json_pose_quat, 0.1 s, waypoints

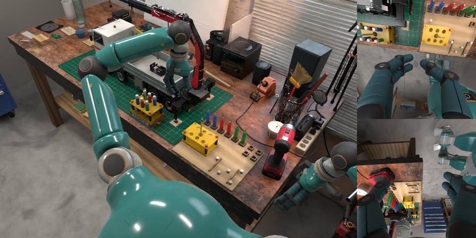R 360 -191 989, 4 33 -94, -99 12 0, 110, tips 0 -64 146, 12 63 147, -12 63 147. L 450 288 1092, 2 4 -100, -5 -100 -4, 13, tips 0 16 145, 12 -15 147, -12 -15 147. Base. Camera -227 -184 1735, 60 41 -69, 57 -82 0
{"right": {"position": [0.360, -0.191, 0.989], "rotation": [0.127, -0.652, 0.739, 0.112], "gripper": 0.110, "thumb": [0.000, -0.064, 0.146], "index": [0.012, 0.063, 0.147], "middle": [-0.012, 0.063, 0.147]}, "left": {"position": [0.450, 0.288, 1.092], "rotation": [0.022, -0.999, 0.027, -0.007], "gripper": 0.013, "thumb": [0.000, 0.016, 0.145], "index": [0.012, -0.015, 0.147], "middle": [-0.012, -0.015, 0.147]}, "base": [0.000, 0.000, 0.000]}

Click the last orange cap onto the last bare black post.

{"right": {"position": [0.361, -0.191, 0.989], "gripper": 0.109}, "left": {"position": [0.442, 0.319, 1.092], "rotation": [0.017, -0.972, 0.235, -0.007]}, "base": [0.000, 0.000, -0.001]}
